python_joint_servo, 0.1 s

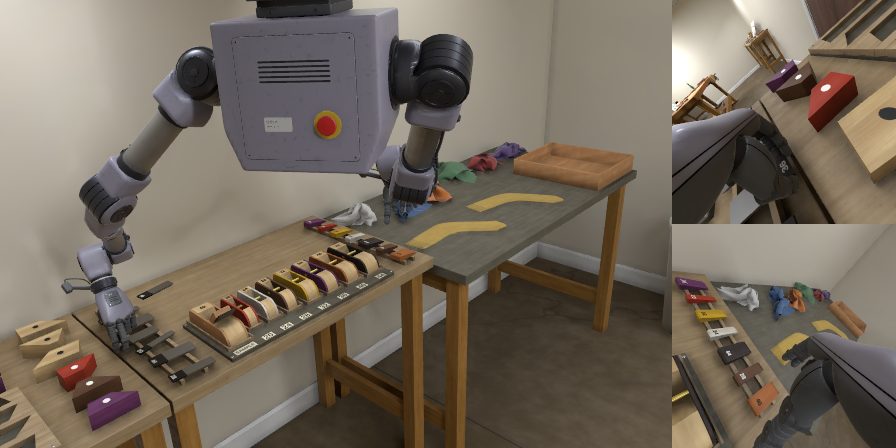R joints 31 -15 57 160 56 -163, 628 -9 1017, -6 4 -100, 99 -11 -6, 96, tips 15 -12 123, 26 105 124, 5 106 125, -16 106 122, -40 102 103. L joints -20 45 55 75 -84 -166, 39 586 873, 0 0 -100, 61 79 0, 30, tips 15 -25 124, 22 -67 125, 5 -73 126, -11 -40 59, -27 -38 54. Torso joints 787. Base. Camera -1018 -349 1698, 88 28 -39, 28 -96 -6
right.servo_j([0.544, -0.263, 0.993, 2.788, 0.979, -2.838])
right.gripper.move(0.096)
right.move_thumb(0.015, -0.012, 0.123)
right.move_index(0.026, 0.105, 0.124)
right.move_middle(0.005, 0.106, 0.125)
right.move_ring(-0.016, 0.106, 0.122)
right.move_little(-0.040, 0.102, 0.103)
left.servo_j([-0.352, 0.793, 0.954, 1.300, -1.470, -2.897])
left.gripper.move(0.030)
left.move_thumb(0.015, -0.025, 0.124)
left.move_index(0.022, -0.067, 0.125)
left.move_middle(0.005, -0.073, 0.126)
left.move_ring(-0.011, -0.040, 0.059)
left.move_little(-0.027, -0.038, 0.054)
torso.move(0.787)
base.move(0.000, 0.000, 0.000)

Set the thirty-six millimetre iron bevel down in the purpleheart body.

left.servo_j([-0.355, 0.797, 0.945, 1.327, -1.463, -2.882])
left.move_index(0.022, -0.067, 0.124)
left.move_middle(0.005, -0.074, 0.126)
left.move_little(-0.027, -0.038, 0.055)
